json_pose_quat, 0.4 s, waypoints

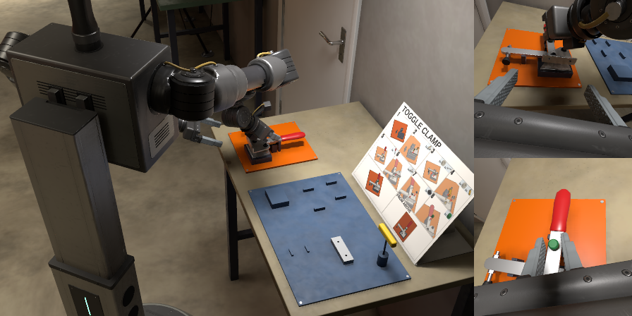R 593 -272 935, 63 -39 -67, -54 -84 -1, 25. L 489 -106 965, 43 -81 -40, -88 -47 0, 105. Camera -900 -823 2086, 71 33 -62, 41 -91 -2
{"right": {"position": [0.593, -0.272, 0.935], "rotation": [0.110, 0.877, -0.256, 0.391], "gripper": 0.025}, "left": {"position": [0.489, -0.106, 0.965], "rotation": [0.283, 0.718, -0.432, 0.467], "gripper": 0.105}}

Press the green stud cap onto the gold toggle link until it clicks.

{"right": {"position": [0.571, -0.257, 0.963], "gripper": 0.060}}
